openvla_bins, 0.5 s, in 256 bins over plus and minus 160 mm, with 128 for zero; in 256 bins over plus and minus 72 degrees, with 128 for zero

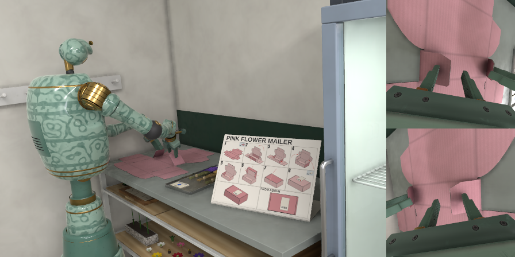R -117 143 2236, 8 73 68, 67 47 -58, 50. L -205 125 2365, 57 82 -1, 36 -26 -89, 50. Base. Camera 635, -9 -98 -20

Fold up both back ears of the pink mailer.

125 152 140 128 128 128 115 135 155 126 128 128 128 115 128 128 128
